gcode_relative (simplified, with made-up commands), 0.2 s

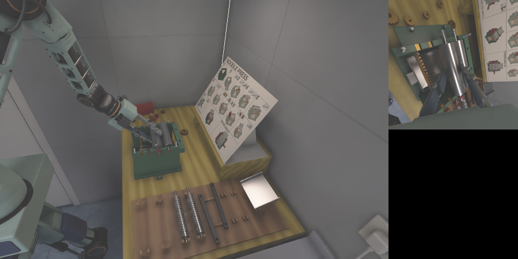R 442 266 145, 67 -1 -74, 74 0 67, 39. Base. Camera 406 -412 700, 24 75 -62, 96 -27 4

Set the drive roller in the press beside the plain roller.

G91 G1 X0.5 Y0.4 Z-4.4 A0.0 B0.0 C0.0 S27.5
